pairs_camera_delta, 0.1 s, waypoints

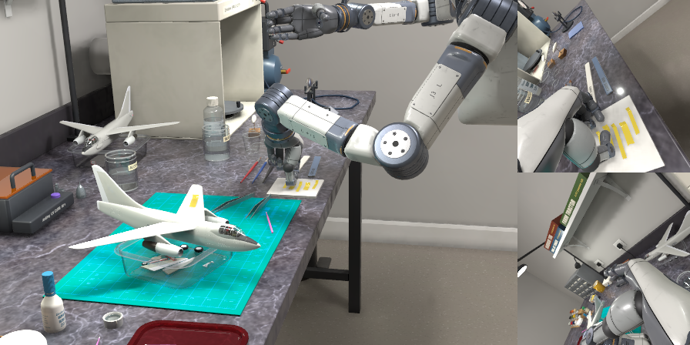R 82 -327 1531, -25 29 -92, -97 -5 25, 96, tips 15 -12 123, 21 106 124, 4 106 125, -13 107 122, -28 104 102. L 71 24 1499, 4 95 32, -17 32 -93, 6, tips 17 -32 107, 18 -62 108, 6 -43 74, -10 -40 66, -22 -39 59. Camera 505, -4 -95 -32

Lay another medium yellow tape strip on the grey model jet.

R: position x=+0 y=+0 z=+0 | L: position x=+0 y=+1 z=+3 rotation rx=+0.1 ry=-0.5 rz=+0.4 grip=-1 thumb thumb_x=+0 thumb_y=+1 thumb_z=+0 index index_x=+0 index_y=+0 index_z=+0 middle middle_x=+0 middle_y=+0 middle_z=+0 ring ring_x=+0 ring_y=+0 ring_z=-1 little little_x=+0 little_y=+0 little_z=+0
